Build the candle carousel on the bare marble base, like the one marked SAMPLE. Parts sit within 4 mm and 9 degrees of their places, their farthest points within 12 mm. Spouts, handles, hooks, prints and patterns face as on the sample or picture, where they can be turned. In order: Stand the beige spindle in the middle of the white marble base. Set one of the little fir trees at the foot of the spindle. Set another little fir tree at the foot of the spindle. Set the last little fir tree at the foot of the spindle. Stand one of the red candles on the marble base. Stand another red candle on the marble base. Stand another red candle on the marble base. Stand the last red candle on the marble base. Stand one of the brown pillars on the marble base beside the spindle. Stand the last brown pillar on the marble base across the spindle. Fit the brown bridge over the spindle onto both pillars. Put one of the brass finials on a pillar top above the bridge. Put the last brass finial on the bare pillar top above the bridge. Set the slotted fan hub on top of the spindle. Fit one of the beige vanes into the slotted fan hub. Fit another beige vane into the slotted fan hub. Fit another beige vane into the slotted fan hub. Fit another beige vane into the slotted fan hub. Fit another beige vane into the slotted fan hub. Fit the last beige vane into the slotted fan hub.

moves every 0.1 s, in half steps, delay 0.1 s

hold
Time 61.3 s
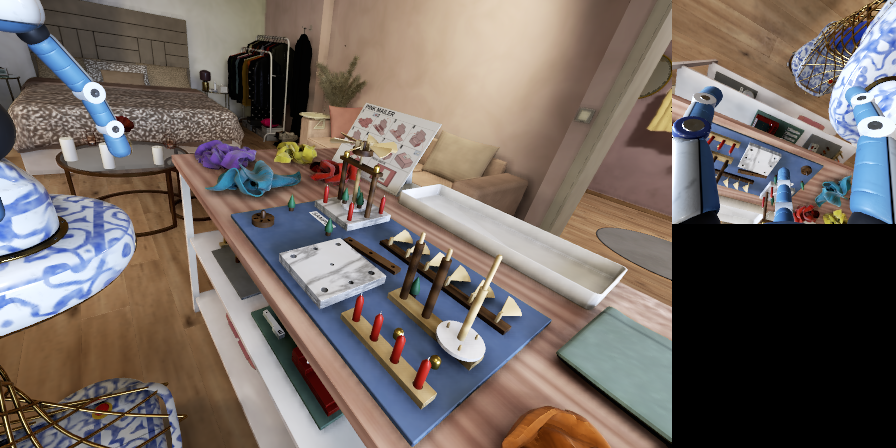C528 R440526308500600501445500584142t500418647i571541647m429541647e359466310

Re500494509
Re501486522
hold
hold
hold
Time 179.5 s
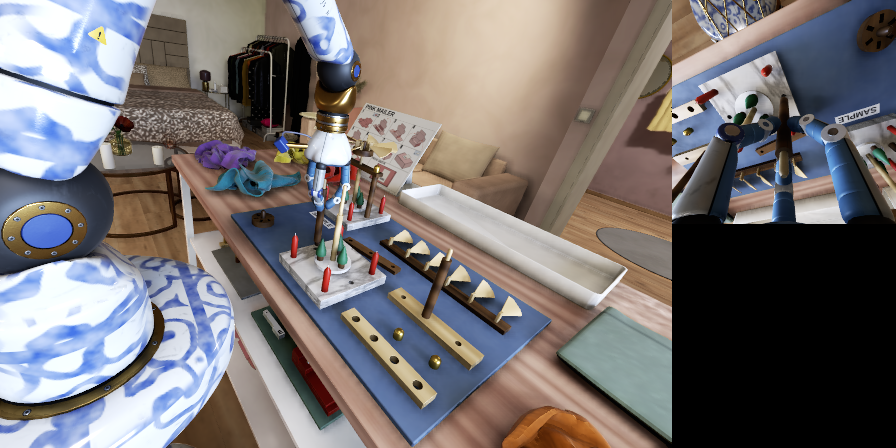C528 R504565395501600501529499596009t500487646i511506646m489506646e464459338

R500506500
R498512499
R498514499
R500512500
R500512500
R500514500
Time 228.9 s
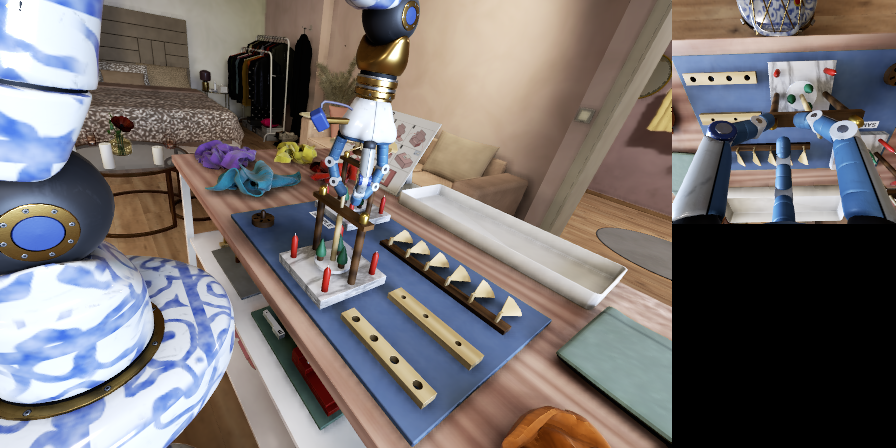C528 R514546371499600500494500600026t500479647i519510646m481510646e457454324

R398516543500500500500
R403528552
R411536559500500500500
R418542567
R426546575
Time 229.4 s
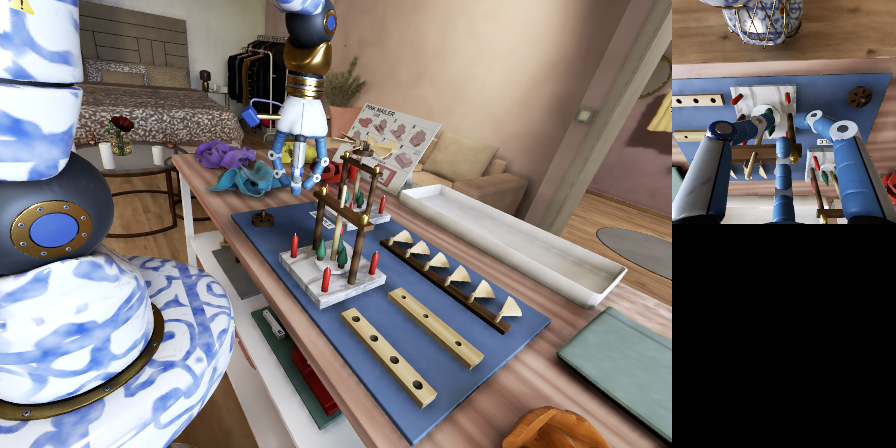C528 R489553384500600500494500600026t500479647i519510646m481510646e450452323

R434546581
R443548586
R448552589
R457556593
R467556595503500499500
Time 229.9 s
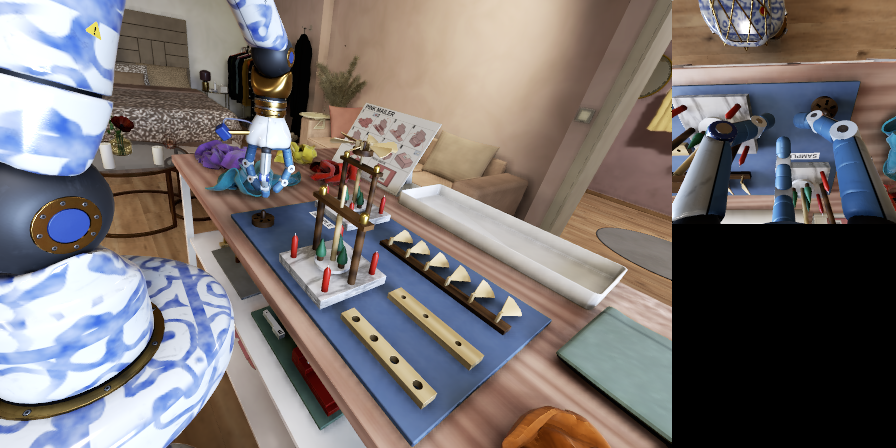C528 R473566407500600499494501600026t500479647i519510646m481510646e454457340

R477558593e504548587
R486558583
R494548559
R501536533
R503518514
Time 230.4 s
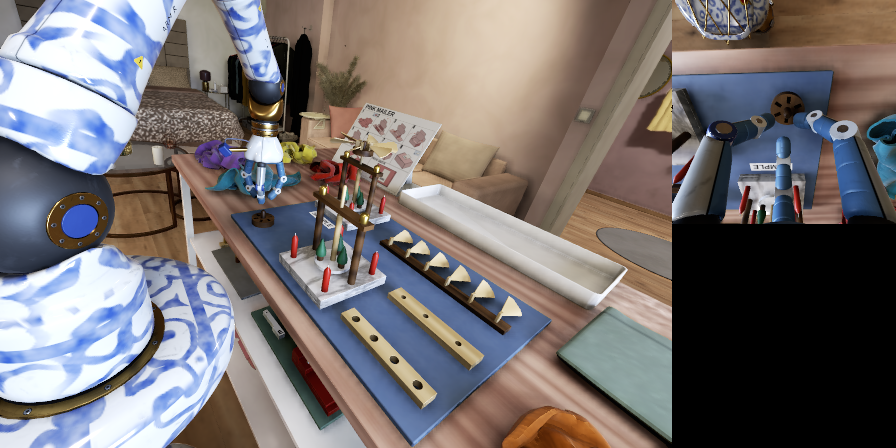C528 R468580427500600499494501600026t500479647i519510646m481510646e456470361

hold
hold
R503500499
hold
hold
hold
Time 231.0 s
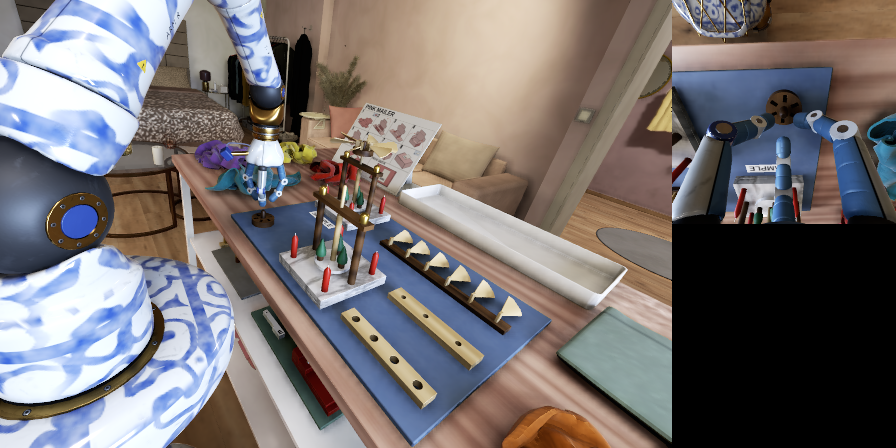C528 R468581428500600500494500600026t500479647i519510646m482510646e456471363

R500510500
R500522500
R500538500
R500546500
R500536500502500501500
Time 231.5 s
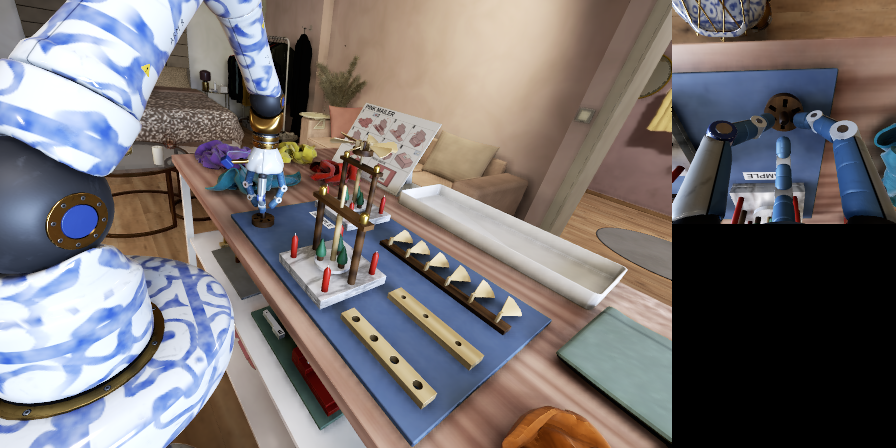C528 R468587428500600500494500600026t500479647i519510646m481510646e457473365

R500520500
hold
hold
hold
Rt500505500i496498500m504498500
hold
